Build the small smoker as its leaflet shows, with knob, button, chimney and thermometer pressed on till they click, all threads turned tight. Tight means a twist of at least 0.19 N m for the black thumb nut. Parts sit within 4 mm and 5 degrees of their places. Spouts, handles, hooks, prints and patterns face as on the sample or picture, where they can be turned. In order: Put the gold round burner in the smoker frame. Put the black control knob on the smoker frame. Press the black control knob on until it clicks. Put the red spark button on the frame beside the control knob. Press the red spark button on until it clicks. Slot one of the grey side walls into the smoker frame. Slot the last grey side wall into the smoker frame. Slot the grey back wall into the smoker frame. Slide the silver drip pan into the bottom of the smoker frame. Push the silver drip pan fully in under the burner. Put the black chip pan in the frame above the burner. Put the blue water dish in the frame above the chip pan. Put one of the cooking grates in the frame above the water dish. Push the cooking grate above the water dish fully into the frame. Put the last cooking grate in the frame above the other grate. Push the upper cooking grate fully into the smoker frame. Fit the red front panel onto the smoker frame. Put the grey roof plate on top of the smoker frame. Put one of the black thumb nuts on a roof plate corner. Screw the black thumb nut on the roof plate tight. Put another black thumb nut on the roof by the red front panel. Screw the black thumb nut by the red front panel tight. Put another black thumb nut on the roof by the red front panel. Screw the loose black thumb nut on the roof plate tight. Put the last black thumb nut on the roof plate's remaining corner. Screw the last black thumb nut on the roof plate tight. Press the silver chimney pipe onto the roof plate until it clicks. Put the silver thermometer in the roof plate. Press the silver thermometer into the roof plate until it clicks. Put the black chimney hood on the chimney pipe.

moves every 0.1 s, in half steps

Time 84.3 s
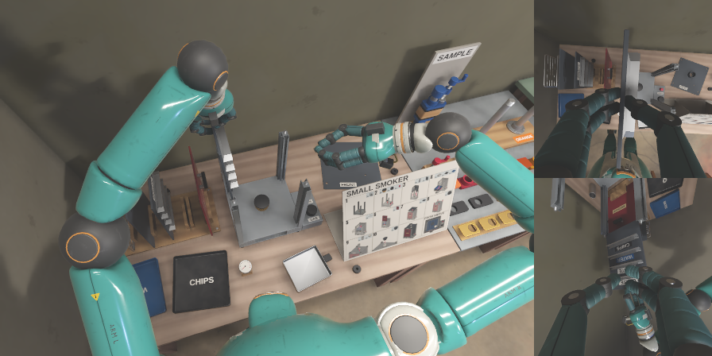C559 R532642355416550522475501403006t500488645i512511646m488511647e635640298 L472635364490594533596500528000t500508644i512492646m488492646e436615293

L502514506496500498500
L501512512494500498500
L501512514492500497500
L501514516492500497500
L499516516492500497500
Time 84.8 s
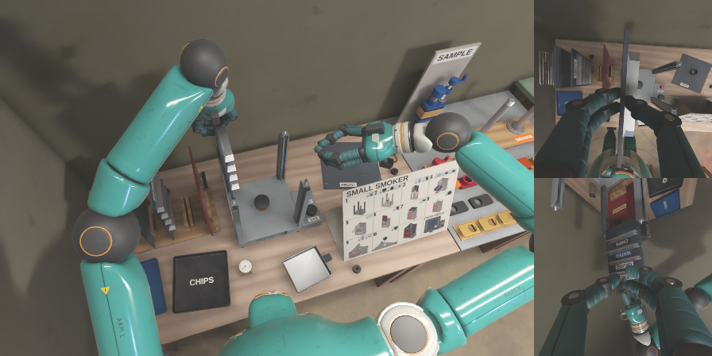C559 R532642355416550522475501403006t500488645i512511646m488511647e635640298 L472639367492596528596500528000t500508644i512492646m488492646e440618296

L501522512494500500500
L501530510494500500500
L502542506
L500550504
L500554500
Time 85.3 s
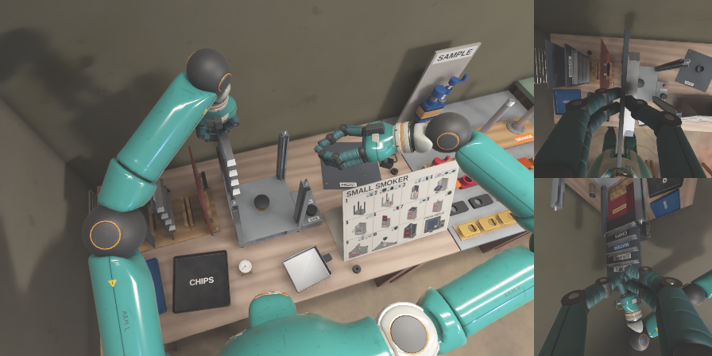C559 R532642355416550522475501403006t500488645i512511646m488511647e635640298 L472650370493597524596501528000t500508644i512492646m488492646e438622299

L500560500500500498500
L500570500
L500578500
L500584498
L500586498
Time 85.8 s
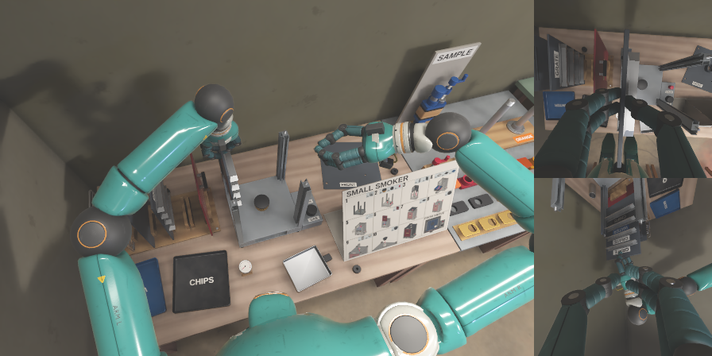C559 R532642355416550522475501403006t500488645i512511646m488511647e635640298 L472670370493597524596500528000t500508644i512492646m488492646e429631301

L500588500e475534506
L502588500e481532507
L500584498
L500576498
L500556500
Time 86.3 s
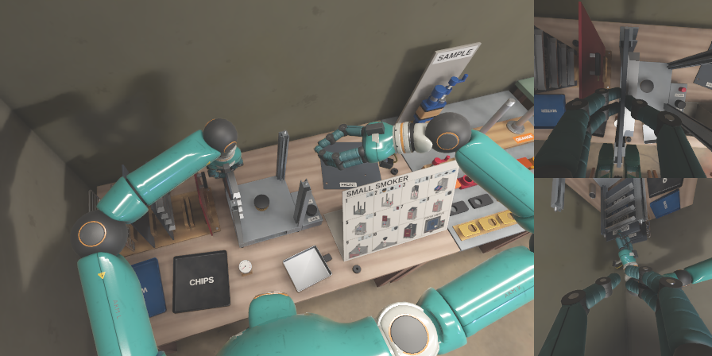C559 R532642355416550522475501403006t500488645i512511646m488511647e635640298 L472691370493597524596500528000t500508644i512492646m488492646e424640303

L500536500
L502522498
L502516498
L500510500
L500504500
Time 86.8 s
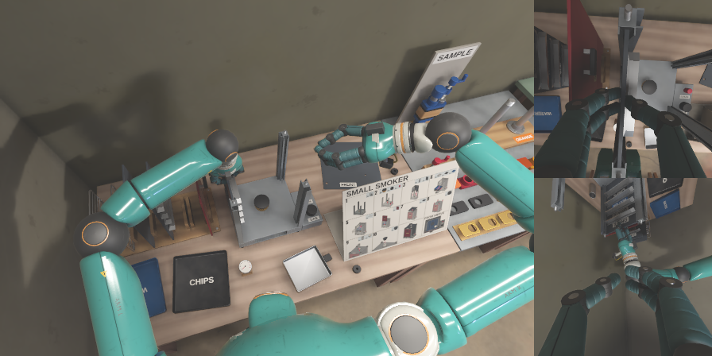C559 R532642355416550522475501403006t500488645i512511646m488511647e635640298 L472700370493597524596500528000t500508644i512492646m488492646e423644304

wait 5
L500500500t500484492i500514494m500514494
Lt500500499i500501500m500501500
Lt500501500i500499500m500499500
Lt500502500i500497500m500497500
Lt500502500i500496500m500496500
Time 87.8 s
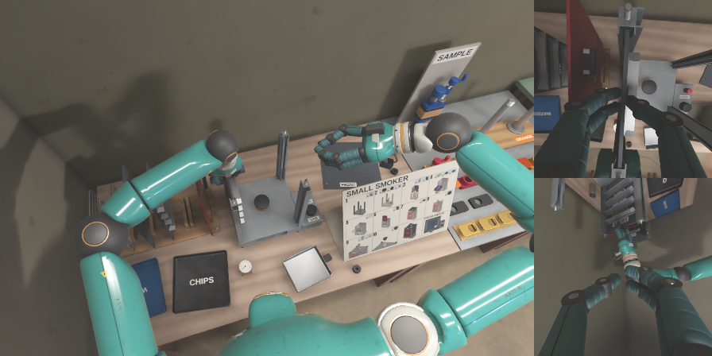C559 R532642355416550522475501403006t500488645i512511646m488511647e635640298 L472700370493597524596500528004t500511645i512490646m488490646e423644304

Lt500507500i500493500m500493500
Lt500507500
hold
Li500498500m500498500
hold
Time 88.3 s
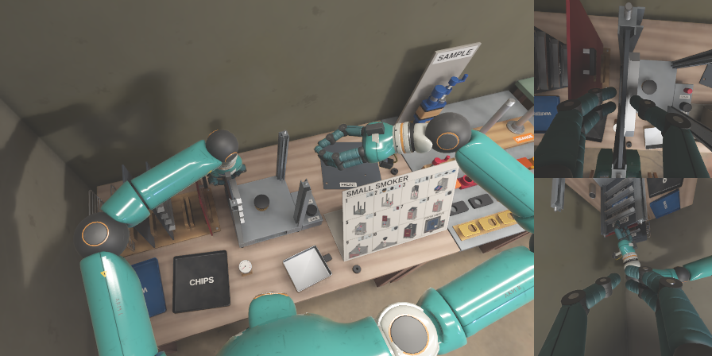C559 R532642355416550522475501403006t500488645i512511646m488511647e635640298 L472700370493597524596500528018t500518645i512483646m488483646e423644304

L500490498
L500472498i500499500
L490454497t500503500i500497500m500497500
L474444494
L449448486
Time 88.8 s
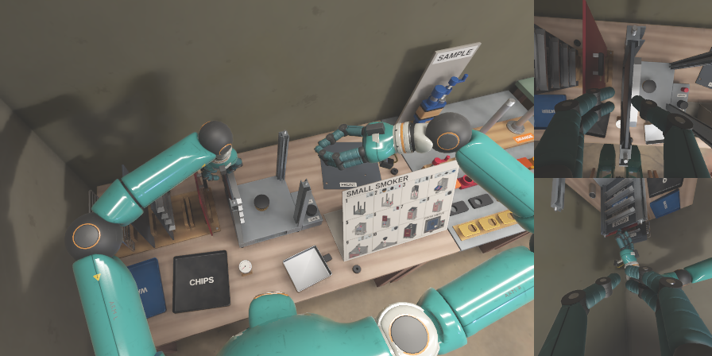C559 R533642355416550522475501403006t500488645i512511646m488511647e635640298 L469690369494597524596499528023t500521645i512480646m488480646e422640302

L425464478
L410474473
L406476473
L406476473
L408476473
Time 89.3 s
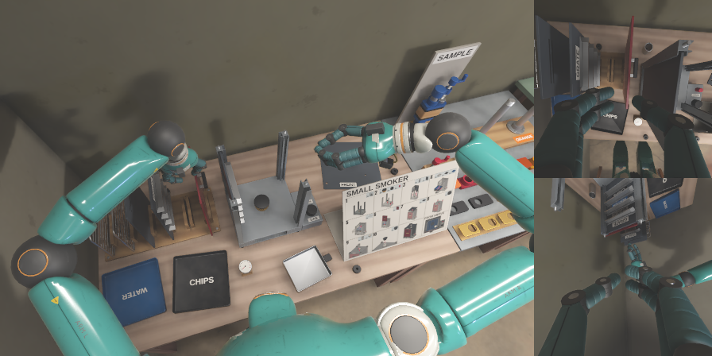C559 R532642355416550522475501403006t500488645i512511646m488511647e635640298 L445683362494597524596499528024t500521645i512480646m488480646e405638291

L408476473
L406476473e454492448
L408476473e460490449
L414476475
L427480480
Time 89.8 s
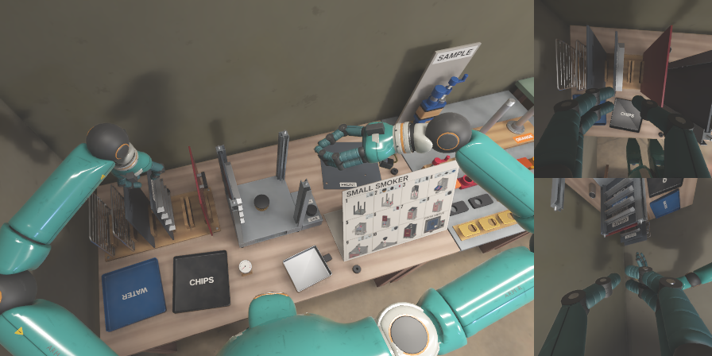C559 R532642355416550522475501403006t500488645i512511646m488511647e635640297 L421677355494597524596499528024t500521645i512480646m488480646e393636277

L447486486
L471492492
L486498495
hold
L500500500
hold
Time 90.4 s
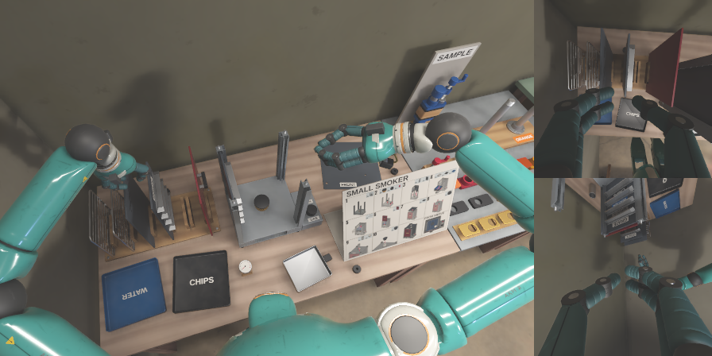C559 R532642355416550522475501403006t500488645i512511646m488511647e635640298 L415675354493597524596500528024t500521645i512480646m488480646e390637273

hold
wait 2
B501499498
B505494491
B510486480
B515479470
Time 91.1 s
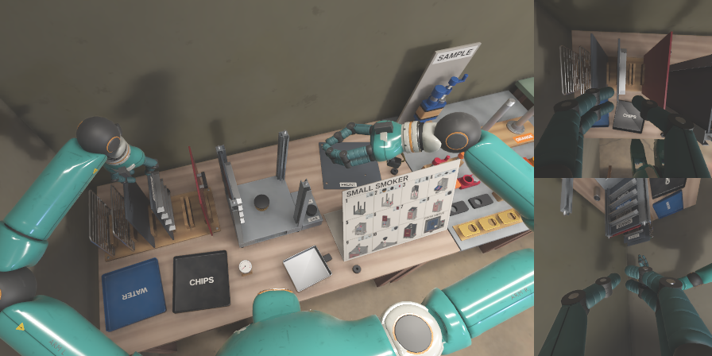C559 R537641356417550525472501404006t500488645i512511646m488511647e639640297 L419675358494597524597499526024t500521645i512480646m488480646e393636279

B518473462
B521469456
B523466451
B523465449
B523465450
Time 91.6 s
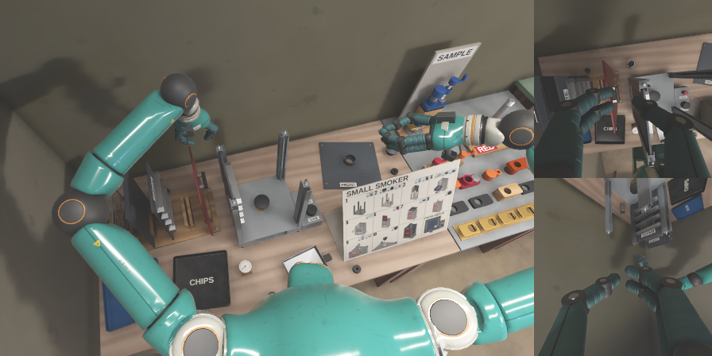C559 R570642366422550538457501410006t500488645i512511646m488511647e660640290 L454675388498597525600500509024t500521645i512480646m488480646e415636313

B522468454
B519471459
B516476465
B512483474
L498498499500500500500 B507490485
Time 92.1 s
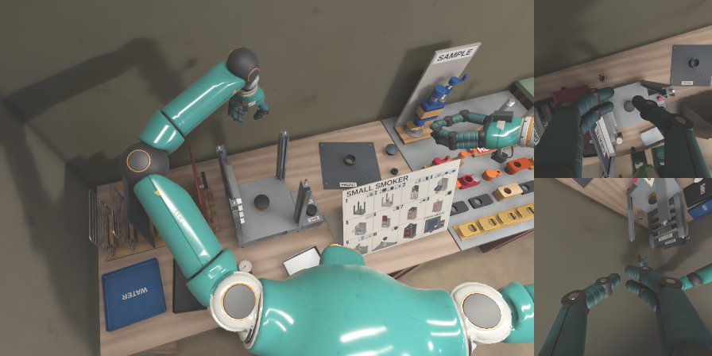C559 R601642370428550549444500417006t500488645i512511646m488511647e677640281 L490675408501597524600500494024t500521645i512480646m488480646e438636339

hold
L493500498
hold
hold
hold
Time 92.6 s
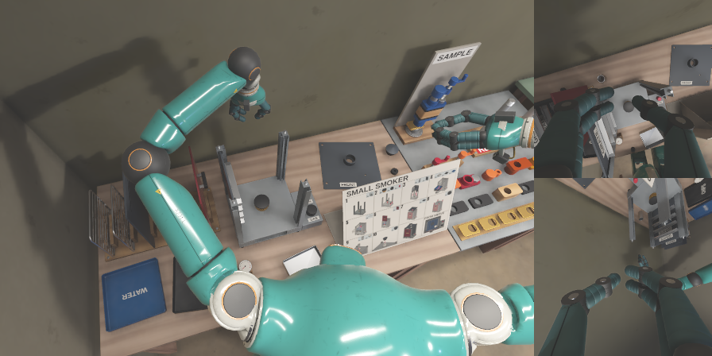C559 R601642369429550549444501417006t500488645i512511646m488511647e678640280 L490675408502597524600500494024t500521645i512480646m488480646e439636340

hold
hold
hold
hold
hold
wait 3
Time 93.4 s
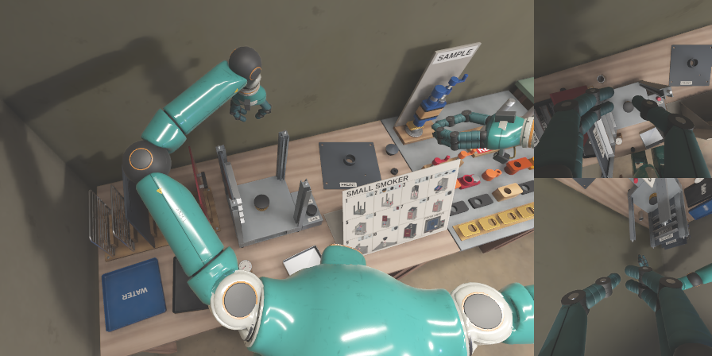C559 R601642369429550549444501417006t500488645i512511646m488511647e678640280 L490675408502597524600500494024t500521645i512480646m488480646e440636341

L481506491498498499500
L459512480496496499500
L435520468496492499500
L420524460493490498500
L411526454491488496500
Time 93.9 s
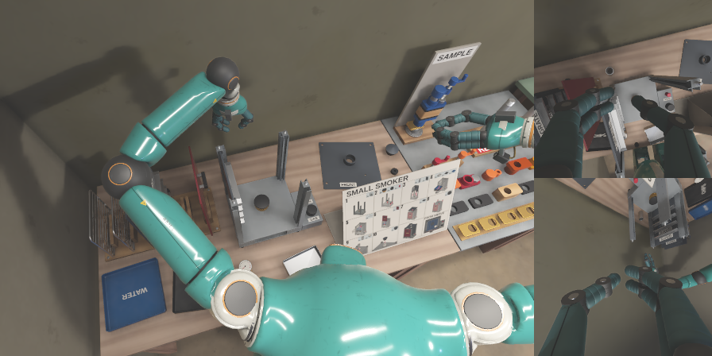C559 R601642369429550549444501417006t500488645i512511646m488511647e678640280 L475680401502598520600498500024t500521645i512480646m488480646e430639333

L409526455491488498500
L409528455491488498500
L411528454491490498500
L410528452492490500500
L410528452490488501500
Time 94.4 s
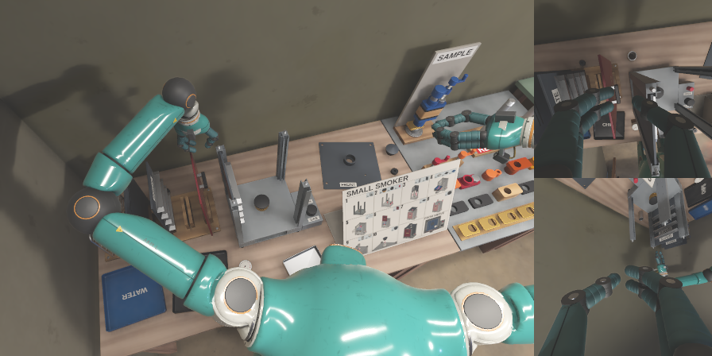C559 R601642369429550549444501417006t500488645i512511646m488511647e678640280 L451687388501599513599497511024t500521645i512480646m488480646e417642317

L409528455490488501500
L409528455490488501500
L409528455492488500500
L409530455492488500500
L409530457490490503500
